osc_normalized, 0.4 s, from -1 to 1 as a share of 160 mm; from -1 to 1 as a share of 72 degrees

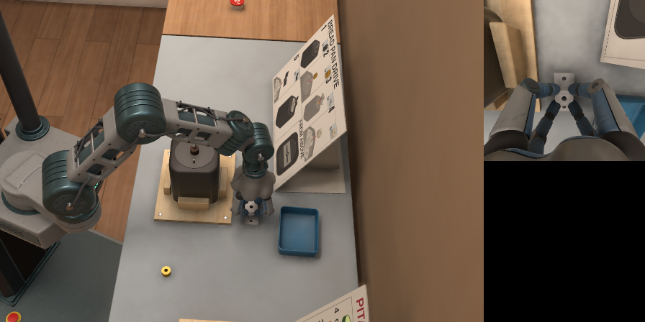R 567 216 28, 0 0 -100, 93 -36 0, 28, tips 0 -24 156, 23 0 157, 0 23 157, -23 0 157. Base. Camera 860 -593 1360, -22 56 -80, 91 41 3

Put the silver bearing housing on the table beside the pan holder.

[0.003, -0.001, -0.021, 0.000, 0.000, 0.000, 0.84, 0.000, -0.026, 0.019, 0.050, 0.000, 0.028, 0.000, 0.045, 0.025, -0.046, 0.000, 0.027, 0.000, 0.000, 0.000]
